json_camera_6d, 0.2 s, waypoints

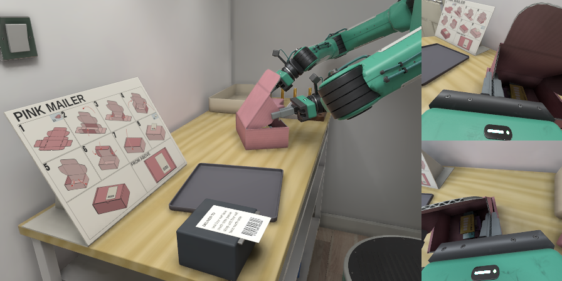R 200 -171 1250, -74 65 19, -2 -31 95, 2. L 211 -85 1066, -97 26 2, -8 -36 93, 2. Base. Camera 407, -4 -94 -34
{"right": {"position": [0.200, -0.171, 1.250], "rotation": [-0.674, -0.698, -0.244, -0.022, -0.310, 0.950], "gripper": 0.002}, "left": {"position": [0.211, -0.085, 1.066], "rotation": [-0.250, -0.894, -0.371, -0.077, -0.364, 0.928], "gripper": 0.002}, "base": [0.000, 0.000, 0.000]}

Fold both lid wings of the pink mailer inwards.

{"right": {"position": [0.202, -0.169, 1.250], "rotation": [-0.666, -0.707, -0.239, -0.010, -0.312, 0.950], "gripper": 0.000}, "left": {"position": [0.212, -0.081, 1.066], "rotation": [-0.235, -0.893, -0.385, -0.085, -0.375, 0.923], "gripper": 0.000}, "base": [0.000, -0.001, 0.000]}
